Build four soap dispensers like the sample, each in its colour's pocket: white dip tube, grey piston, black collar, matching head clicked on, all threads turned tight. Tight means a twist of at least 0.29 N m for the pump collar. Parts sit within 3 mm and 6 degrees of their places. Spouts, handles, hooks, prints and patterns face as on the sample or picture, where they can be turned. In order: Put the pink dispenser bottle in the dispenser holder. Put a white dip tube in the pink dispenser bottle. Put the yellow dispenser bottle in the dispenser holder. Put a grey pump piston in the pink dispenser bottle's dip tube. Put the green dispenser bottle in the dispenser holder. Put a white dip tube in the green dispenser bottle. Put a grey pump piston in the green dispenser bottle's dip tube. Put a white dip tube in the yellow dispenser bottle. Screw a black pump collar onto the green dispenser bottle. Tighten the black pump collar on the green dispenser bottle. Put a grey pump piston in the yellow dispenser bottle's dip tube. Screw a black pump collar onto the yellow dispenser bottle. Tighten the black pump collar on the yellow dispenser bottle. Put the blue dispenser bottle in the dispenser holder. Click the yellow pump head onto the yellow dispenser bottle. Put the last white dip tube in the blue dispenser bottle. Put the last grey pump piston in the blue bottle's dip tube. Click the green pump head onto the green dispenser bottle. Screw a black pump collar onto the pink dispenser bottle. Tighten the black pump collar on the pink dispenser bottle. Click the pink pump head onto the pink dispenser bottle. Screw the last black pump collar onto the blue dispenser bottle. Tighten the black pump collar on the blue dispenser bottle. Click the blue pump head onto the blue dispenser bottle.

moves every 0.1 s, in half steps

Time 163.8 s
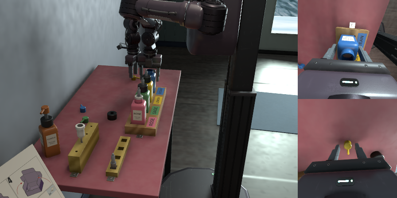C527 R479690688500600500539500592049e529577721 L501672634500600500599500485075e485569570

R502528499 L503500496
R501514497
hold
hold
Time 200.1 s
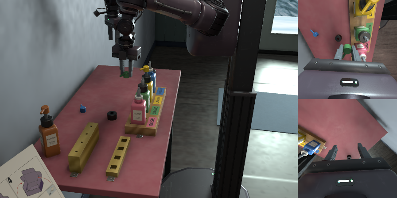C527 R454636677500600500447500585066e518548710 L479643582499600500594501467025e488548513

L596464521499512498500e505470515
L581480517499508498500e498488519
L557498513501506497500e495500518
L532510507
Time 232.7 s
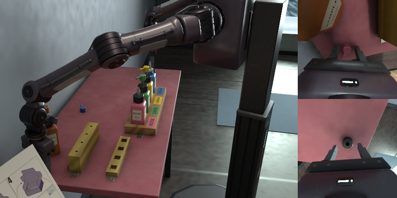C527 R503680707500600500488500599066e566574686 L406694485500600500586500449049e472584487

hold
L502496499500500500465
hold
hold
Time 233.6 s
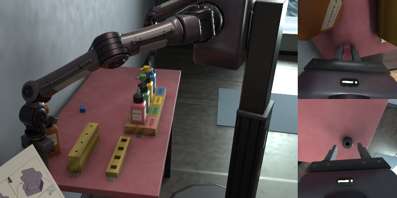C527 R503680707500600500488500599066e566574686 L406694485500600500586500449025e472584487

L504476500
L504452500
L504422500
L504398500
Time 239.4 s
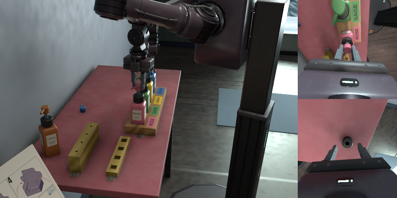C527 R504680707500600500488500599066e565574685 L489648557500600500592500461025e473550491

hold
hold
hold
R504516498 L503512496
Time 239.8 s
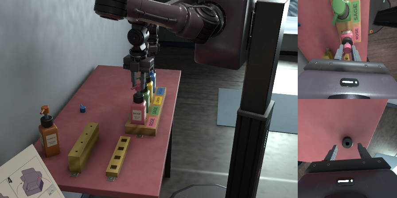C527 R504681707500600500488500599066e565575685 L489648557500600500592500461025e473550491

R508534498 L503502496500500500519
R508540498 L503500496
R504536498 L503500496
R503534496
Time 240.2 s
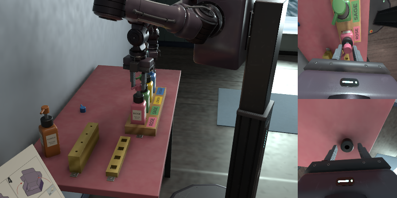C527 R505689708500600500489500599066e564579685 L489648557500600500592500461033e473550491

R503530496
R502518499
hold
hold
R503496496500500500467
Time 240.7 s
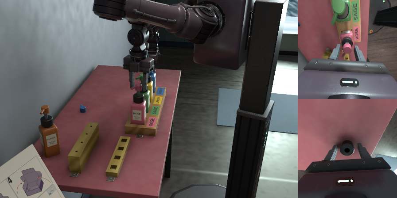C527 R505694708500600500488500599066e563582684 L489648557500600500592500461044e473550491

hold
hold
hold
hold
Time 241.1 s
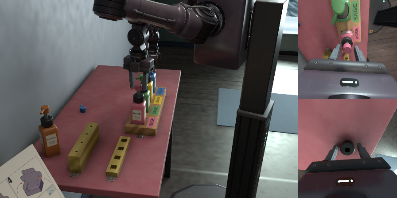C527 R505693707500600500488500599056e563582684 L489648557500600500592500461044e473550491

hold
hold
hold
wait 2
R501480497500498500500 L502480499e505484496
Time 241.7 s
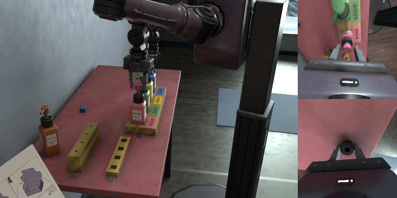C527 R505693707500600500488500599043e563582684 L489648557500600500592500461044e473550491

R501458493500494500500 L498460501
R500436476500480500500 L487440506500494500500
R499422454500464500500 L473436513500490500500
R496418434500448500500 L445468528500484500500
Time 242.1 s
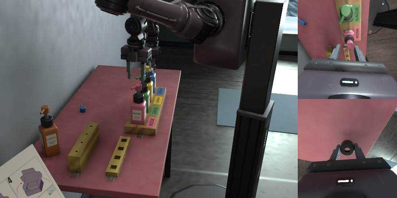C527 R504681702500600500473500596043e567573686 L486637559500600500594500465044e476545489

R493420419499434498500 L421512543500480500505e482500546
R490424412499424498500 L412542548500476500500e476510557
R489426406499418498500 L414554547500472500500e474520558
R492428402499416498500 L418560542501470502500e475528560
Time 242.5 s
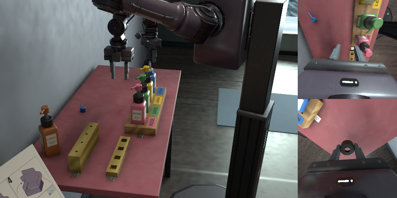C527 R502664684500600500426500567043e569562686 L467643569501600500598499483044e471547500

R492428402500414500500 L422562541501470502500e477532564
R494432401500414500500 L425566542501470502500e479538569
R493434400499416498500 L423568543501468502500e482544570
R491438400499422498500 L423570543501470502500e486550570
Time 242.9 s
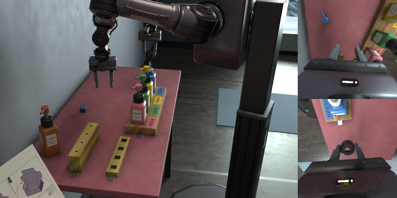C527 R500649662500600501400500508043e566551682 L450658578501600499600499506049e467555514

R490444403499432498500 L425568542501472502500e492554577
R492456411497446499500 L426568539501472502500e498556580
R493470424498460501500 L428566540501476502500
R497492446500474500500 L439558535501482502500
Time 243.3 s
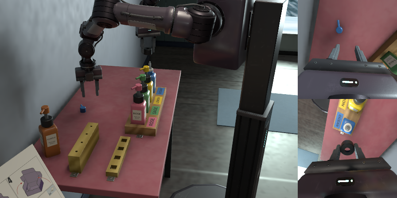C527 R498639643500600500406500465043e560544677 L433673587501600500597499526049e466567531

R499506470500486500500 L452546529501486502500e513568567
R500510485498492501500 L465532521501492502500
R502510495 L481522511501496502500
L490510507501498502500
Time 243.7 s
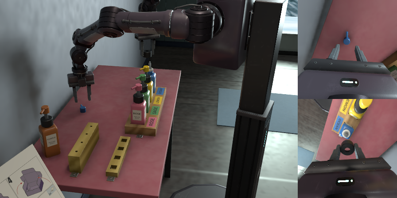C527 R498641639500600500409500458043e557545675 L424681592501600500594499533049e469577541

R504500498 L495504503
L499502498
hold
hold
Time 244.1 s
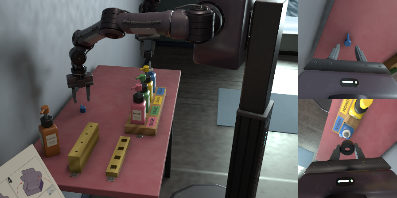C527 R498641639500600500409500458043e557545675 L423682593500600500594500533049e469578543

hold
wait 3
R503500501 L505496497
hold
hold
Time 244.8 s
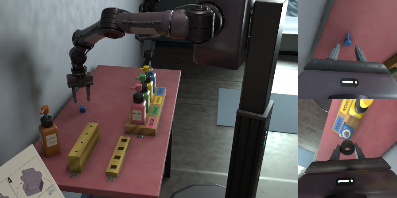C527 R498642639500600500409500458043e557545675 L423681593500600500594500533049e469578542

R502498499
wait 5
R508502485
R514506474
R517508470 L503498496
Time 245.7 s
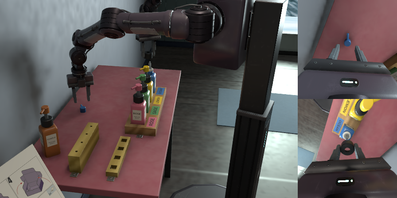C527 R499642636500600500409500458043e557545675 L423681593500600500594500533049e469578542

R516508473
R509510482
R504512494e490500493
R502518499e489504494
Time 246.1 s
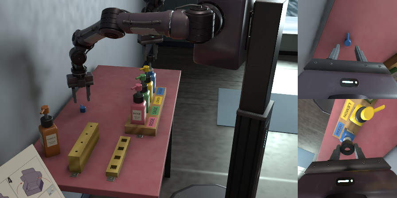C527 R501645633500600500409500458043e555546674 L423681593500600500594500533049e469578542

R502524499
R502530499
R502532499
R504532498
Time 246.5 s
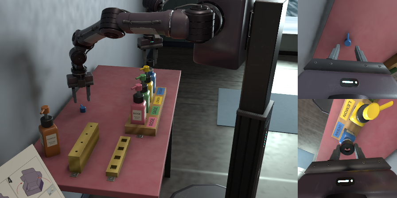C527 R501651633500600500409500458043e553549674 L423681593500600500594500533049e469578542

R502532499
R502530499
R502526499501508502500
R502516499501548502500
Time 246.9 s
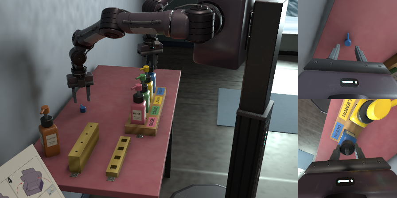C527 R501658633500600500408500460043e551553674 L423681593500600500594500533049e469578542

R502504499500590500500
R500500500500610500500
R499500498501614502500
R499500498501614502500e501522506
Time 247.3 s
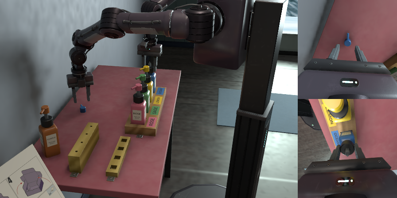C527 R501659633500600500403500525043e551559676 L423681593500600500594500533049e469578542

R500500500499614503500
R500500500499614503500
R500500500501614502500e497504499
R500500500500614500500e496494497
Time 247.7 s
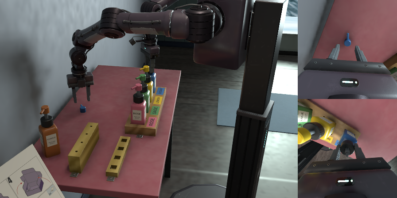C527 R501659633500600500466500594043e552562677 L423681593500600500594500533049e469578542

R500500500501614502500e497502499
R500500500501614502500e496498497
R500500500501614502500
R502500499501614502500e496502497
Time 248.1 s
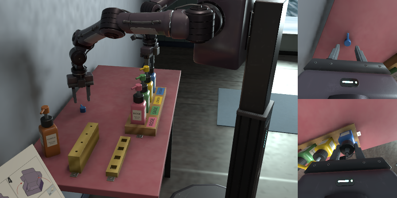C527 R500659633500600500550499586043e552562677 L423681593500600500594500533049e469578542

R502500499501614502500e496500497
R502500499501614502500e502508504
R503500501499614503500e499500498
R503500501499614503500
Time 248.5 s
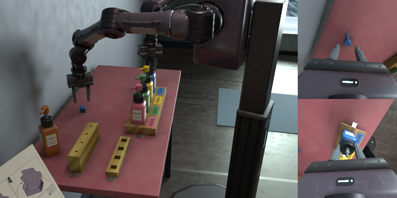C527 R501659633500600500598500517043e552561678 L423681593500600500594500533049e469578542

R502500499500614500500e497502499
R502500499500614500500e493500494
R502500499501614502500
R504500498501614502500e496500497
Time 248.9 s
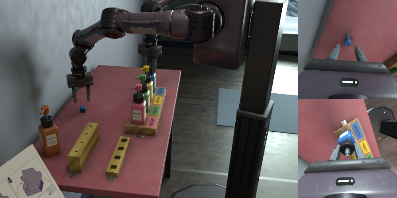C527 R501659633500600500577500436043e553563678 L423681593500600500594500533049e469578542

R504500498500614500500e496494497
R501500497500614500500e497498499
R501500497500614500500e493500494
R501500497501614502500
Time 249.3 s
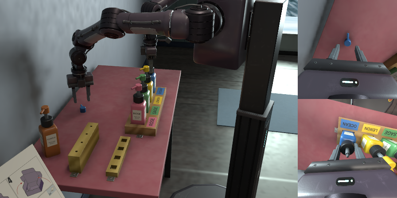C527 R501660633500600500501500400043e552562677 L423681593500600500594500533049e469578542

R502500499501606502512
R502500499500566500500e498512501
R502500499500524500500
hold
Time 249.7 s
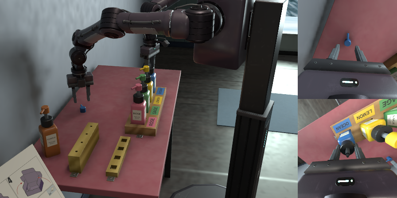C527 R501660633500600500452500412043e552564678 L423681593500600500594500533049e469578542

hold
hold
R502498499500492500500
R502498499500452500500
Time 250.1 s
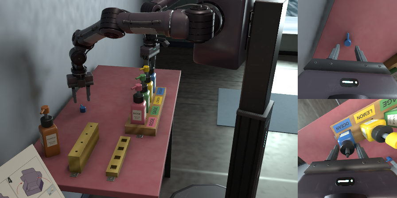C527 R501660633500600500452500412055e553564678 L423681593500600500594500533049e469578542

R502498499500410500500
R502498499500392500500e495480494
R502498499500388500500
R501498497500388500500e490476487
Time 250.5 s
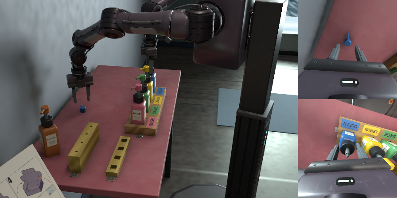C527 R501660633500600500517500401055e552560677 L423681593500600500594500533049e469578542

R502498499500390500500
R502498499500388500500e492476488
R502500499500388500500
R502498499501388502500
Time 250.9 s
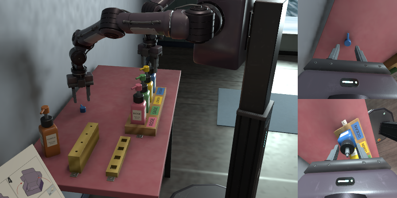C527 R501660633500600500590500457055e551555675 L423681593500600500594500533049e469578542

R502498499500390500500e491474485
R502498499500390500500
R502498499500388500500
R502500499500388500500e489476481
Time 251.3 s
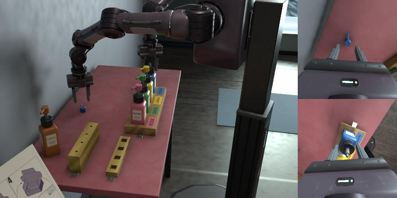C527 R501660633500600500596500530055e550549672 L423681593500600500594500533049e469578542

R502500499500388500500e493490490
R502498499500388500500
R502498499500390500500e497504499
R502498499501388502500e498504501 L504498498
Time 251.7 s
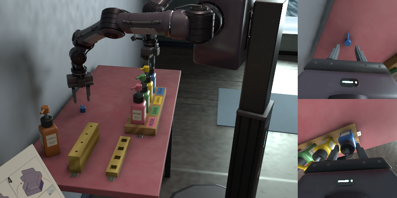C527 R501660633500600500530500595055e549547670 L423681593500600500594500533049e469578542

R502500499500388500500e500506504
R502498499500388500500
R502498499500388500500e498506501
R502498499500390500500
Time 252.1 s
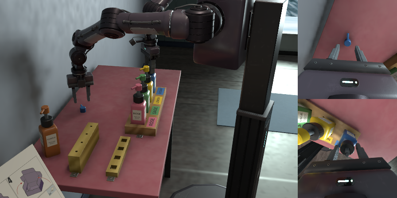C527 R501660633500600500457500591055e549547671 L423681593500600500594500533049e469578542

R502500499500396500478e496508500
R502498499500436500500
R502500499500478500500
hold
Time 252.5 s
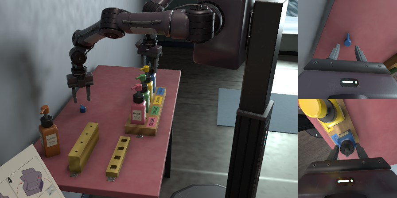C527 R501660633500600500413500550055e549547671 L423681593500600500594500533049e469578542

R502498499
hold
hold
hold
R502498499500522500500
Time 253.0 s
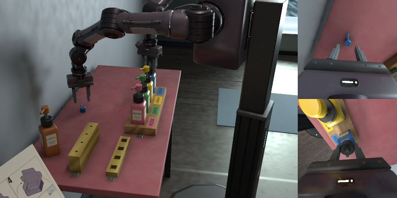C527 R501660633500600500413500550043e549547671 L423682593500600500594500533049e469578542

R502500499500558500500
R502500499500582500500
R502500499501590502500
R502502499501590502500
